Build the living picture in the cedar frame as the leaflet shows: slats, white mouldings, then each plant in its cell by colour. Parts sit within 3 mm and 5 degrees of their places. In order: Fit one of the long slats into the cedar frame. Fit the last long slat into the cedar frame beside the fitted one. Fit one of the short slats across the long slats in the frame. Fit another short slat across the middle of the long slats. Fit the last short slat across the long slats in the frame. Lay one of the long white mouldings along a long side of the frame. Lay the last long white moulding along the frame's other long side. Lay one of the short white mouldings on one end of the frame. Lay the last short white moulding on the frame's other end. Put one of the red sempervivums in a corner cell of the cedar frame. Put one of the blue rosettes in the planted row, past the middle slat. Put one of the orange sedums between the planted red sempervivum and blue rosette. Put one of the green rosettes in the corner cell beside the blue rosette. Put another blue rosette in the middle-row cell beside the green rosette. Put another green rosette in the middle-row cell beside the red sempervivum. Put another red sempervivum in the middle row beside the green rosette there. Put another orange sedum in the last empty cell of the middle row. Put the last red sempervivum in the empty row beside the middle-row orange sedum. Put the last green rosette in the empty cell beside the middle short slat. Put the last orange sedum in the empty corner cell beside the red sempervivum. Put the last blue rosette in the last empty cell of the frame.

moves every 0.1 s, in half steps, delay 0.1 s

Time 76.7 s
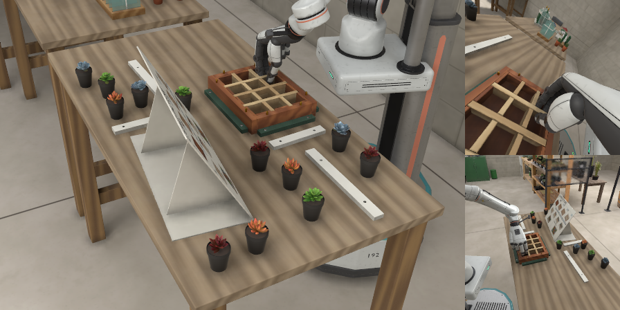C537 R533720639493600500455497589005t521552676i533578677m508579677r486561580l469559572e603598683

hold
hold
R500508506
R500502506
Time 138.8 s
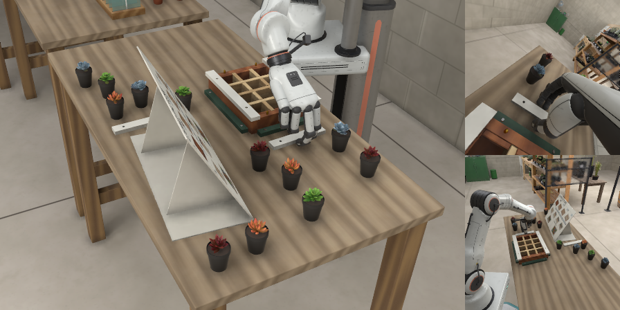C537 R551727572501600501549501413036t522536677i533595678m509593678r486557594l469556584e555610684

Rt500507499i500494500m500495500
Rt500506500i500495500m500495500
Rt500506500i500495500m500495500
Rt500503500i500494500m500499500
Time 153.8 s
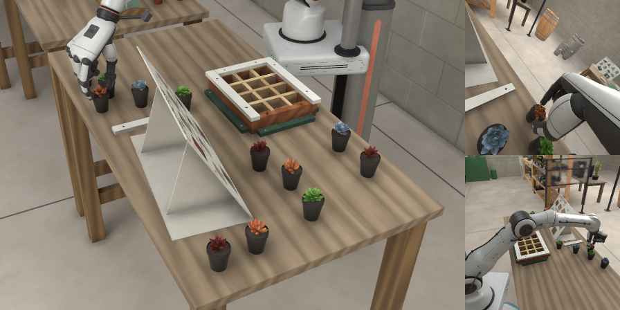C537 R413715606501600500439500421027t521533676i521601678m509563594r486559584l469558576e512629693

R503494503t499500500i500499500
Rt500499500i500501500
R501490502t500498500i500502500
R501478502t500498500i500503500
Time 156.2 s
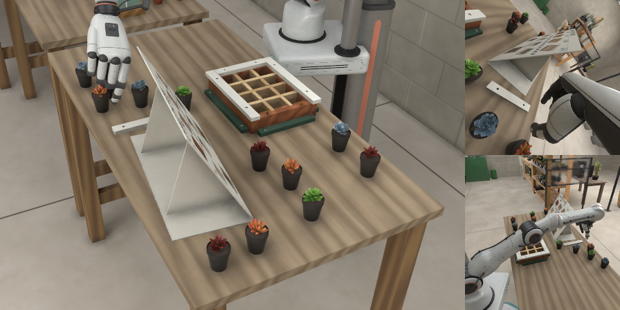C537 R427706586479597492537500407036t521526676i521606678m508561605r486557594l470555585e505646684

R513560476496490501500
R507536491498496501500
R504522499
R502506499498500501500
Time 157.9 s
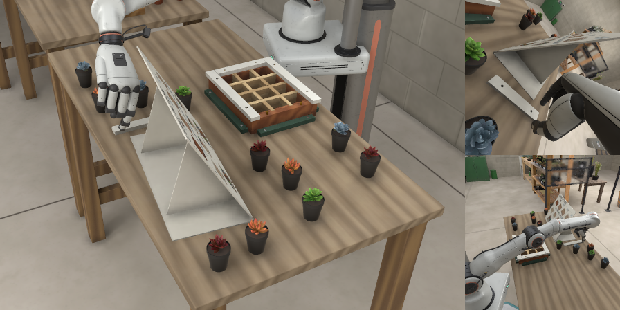C537 R430721579478597488546500411026t521533676i522599678m509561605r486557593l470555584e504655680

Rt500503500i500497500m500500497r500501497l501500498
Rt500501500i500499500m500500501r500499500l501499500
Rt500502500i500498500m500500501r500499500
Rt499499500i499501500m500500503r500500502l500500502
hold
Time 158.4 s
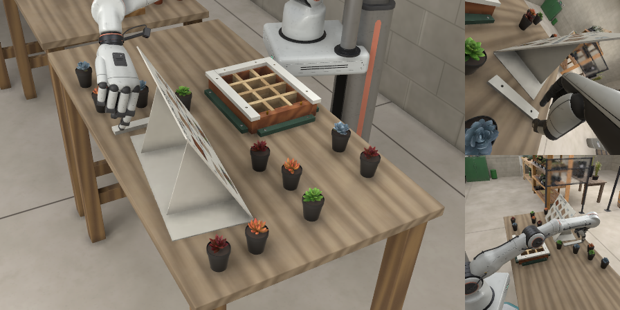C537 R430721579478597488546500411021t522537676i522597678m509562604r486557593l470555584e504655680

Rt500499500
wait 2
R501506504
R501514504
R501520502
R503520501
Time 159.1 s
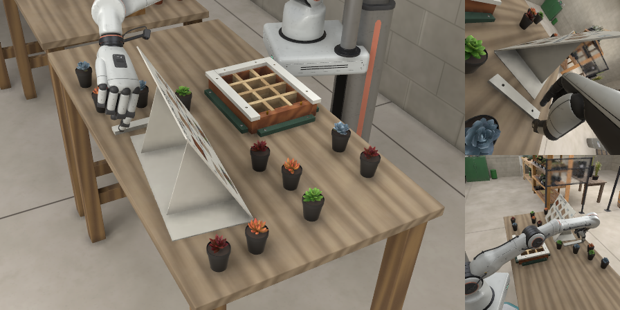C537 R430723580478597488546500411022t521536676i521598678m509562605r486557594l470556585e504655680

R503516501
R503512503
hold
hold
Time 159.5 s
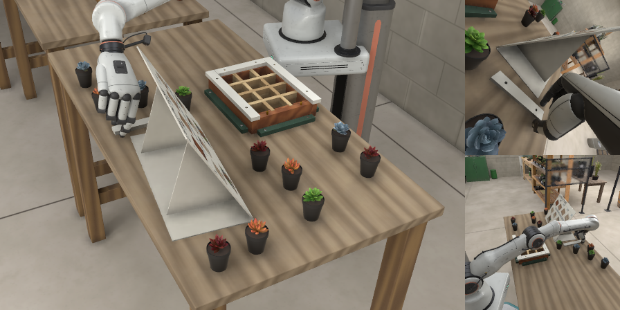C537 R430727579478597488547499411022t521536676i521598678m509562605r486557594l470556585e504655680

Rt501504499i501496499m500500498r500500498l500500498
Rm500499495r500500496l501500496
Rt501505499i501494499r500500496
Rt501508499i501493499m500500495r500500496l501501496
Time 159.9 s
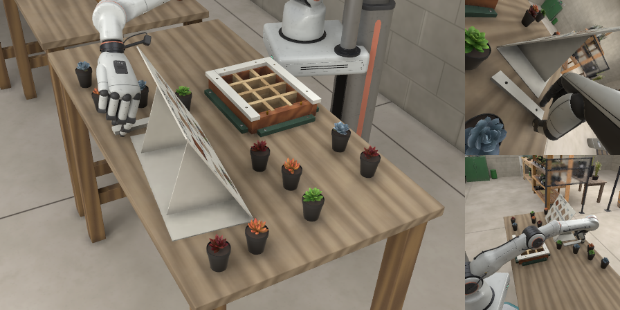C537 R430727579478597488547499411018t521539675i522595677m509561602r486557591l470556582e504655680

Rt501509499i501492499m500500495r500500496l501501496
Rt500508499i500493499r500500496
Rt500507499i500493499m500500496r500501496l500501497
Ri500492498m500500496r500501496l500501497
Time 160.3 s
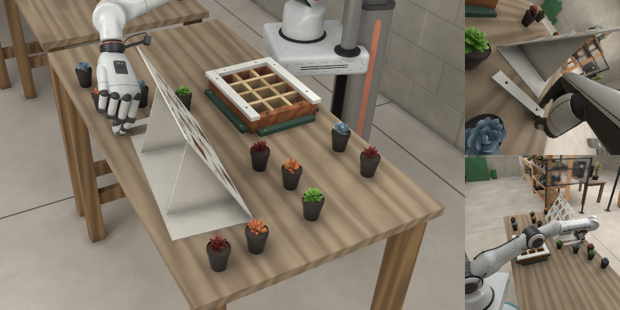C537 R430727579478597488547499411010t522544675i522590677m509561596r486557586l470557578e504655680

Rt501508498i501492498m500500496r500501496l500501497
Ri501491498m500501496r499501496l500501497
R500500506
R500498513m500502498r499502498l500501498
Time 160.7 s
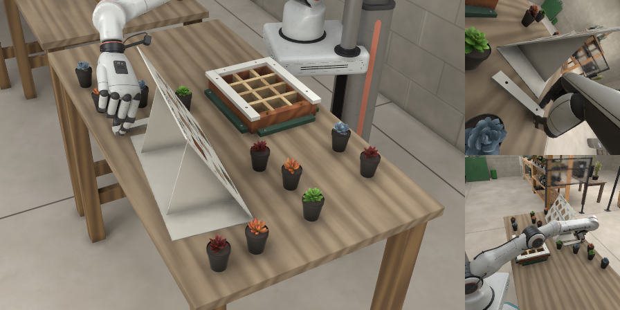C537 R430727579478597488547499412009t522545675i522589677m509562591r486558581l469558574e504655680

R500498523
R500496530
R502496535t500504500i501494499m500501499r500502499
R502498535t500501500i501497499m500501500
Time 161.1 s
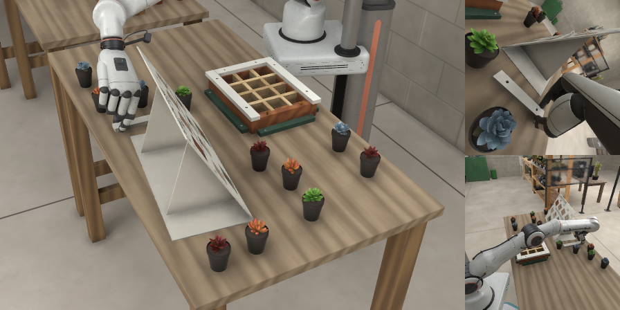C537 R429727584478597488546499411010t522545675i522589677m509563590r486560580l469559572e504651682

R501498533m500500501r500500501l501500501
R501500527i500497499m500499502l501500502
R502500518t500503500m500499502r500499502l501499502
R502500512t500504500i500496500
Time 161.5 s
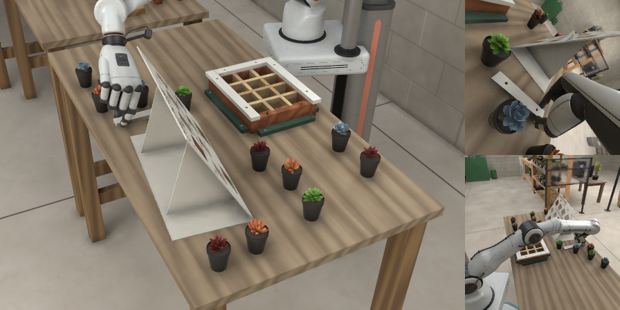C537 R429727590478597488546499411011t521544676i522590677m509563591r486560581l469559573e505644685

Rt500503500
Rt501503499i501494499
Rt501504499i501492498m500501499r500501499l500501499
Rt501506498i501491497r500501498
Rt501505499i501493498
Rt500502500i500498500r500499500l500499500
R501498502t500499500i500501500m500499501r500499501l500499501
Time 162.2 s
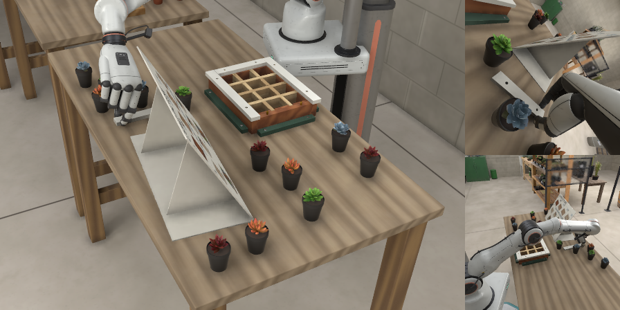C537 R429727591478597488546499411011t521544676i522590678m509564590r486560581l469558573e505643686

R501496502t500498500i500502500
R501494504t500498500i500502500l501500501
R502480506t500497500i500503500
R504464511499500498500t500494500i500506500m500500502r500499502l501499502
R507442519501498497500t501488500i500510500m500501505r500499503l501498505
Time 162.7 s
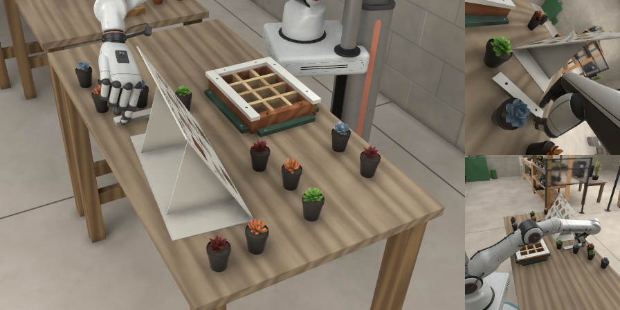C537 R429725592478597488547499411015t521542676i522593678m509563591r486560582l469558574e506643686

R510426528502498495500m500499505r500496505l500499505
R515410535504500494500i500505500m499500509r500496505l500499503
R519402542504500492500m499500508r500497505l500500502
R529398539505500490500i500501500m500500507r500500503l501500502
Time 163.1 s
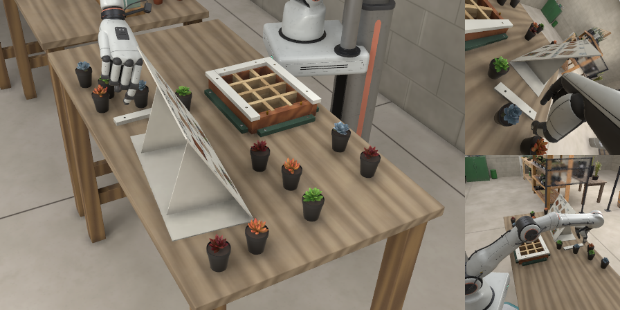C537 R431709598481598489547499412030t521531676i522602678m509562600r486555588l469556579e508636690

R535398532507500489500m500500503r500500502l501500502
R541400519507500489500m500500502r500501502l501500502
R546400511507500489500r500501502l500500502
R549400501507498489500r500501502l500500503
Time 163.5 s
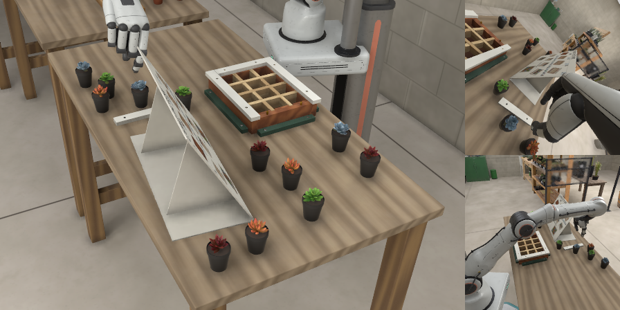C537 R439687603488599492547499412031t521530676i522603678m509562604r486556591l470556582e512629694

R547402494505498490500m500500501r500501502
R539420490506500492500
R531438491504500492500l501499501
R521462494502500495500
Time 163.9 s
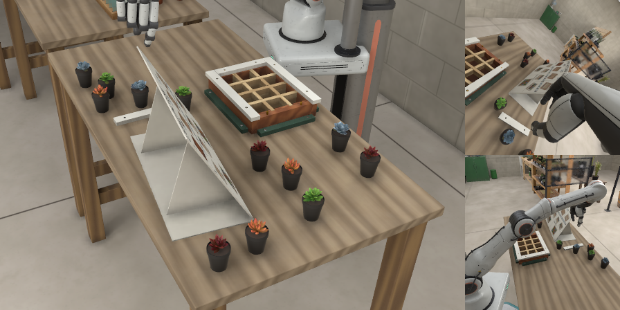C537 R448669602493600496547500412031t521530676i522603678m509562605r486557593l469556584e513629692

R512480498
hold
hold
R503498503
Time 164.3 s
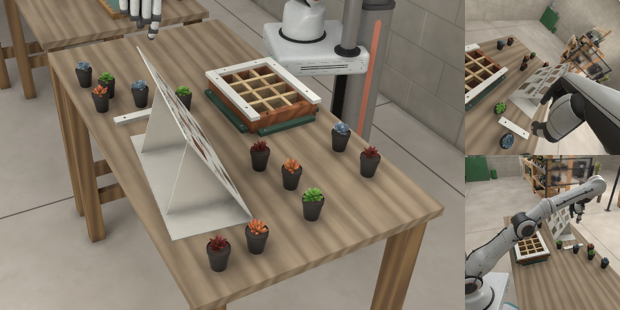C537 R450665601495600497547500412031t521530676i522603678m509562605r486557593l470555585e511632689

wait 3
Rt500498501i500502501m500500501
Rt500489503i501513503m499499515
Rt500473503i502527503m498520549
Rt500463500i507533500m498551566
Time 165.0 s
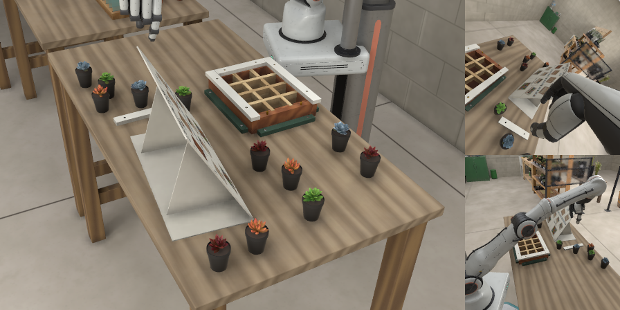C537 R450665601495600497547499412042t521523678i522612680m508560615r486557593l470555585e511632689

Rt500468497i506528497m499580553
Rt500480496i509518496m502558524
Rm502535502
Rm502516499
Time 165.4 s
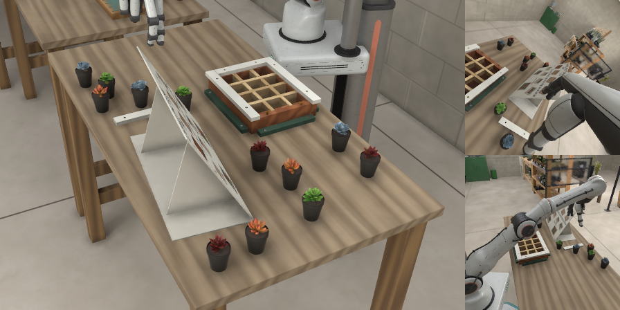C537 R450665601495600497547499412133t521486676i531645678m508637679r486557593l470555585e511632689

hold
hold
R504506505t500505501i500496500m500491499
R506514504t500511501i500490500m500488499
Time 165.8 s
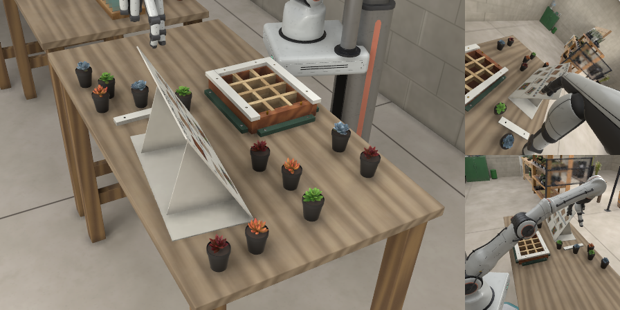C537 R450665601495600497547499412136t521484675i533646678m509649678r486557593l470555585e511632689

R506518504499500498500t500514501i500491500m500489500
R506518504t500513500i501495498m500489500
R506522506t500512500i501494499m500487500
R508526506500500500500t500513500i500490499m500488500
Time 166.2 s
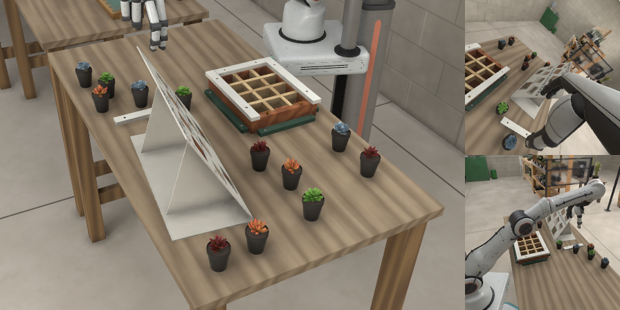C537 R451670602496600497547499412111t521501677i534634678m509633678r486557593l470555585e513629691

R508530506502500499500t500513500i500488500m500488500
R508534504t500512500i500488500m500488500
R508536506501500497500t500511500i500487500m500488500
R509536507t500510500i500488500m500488500
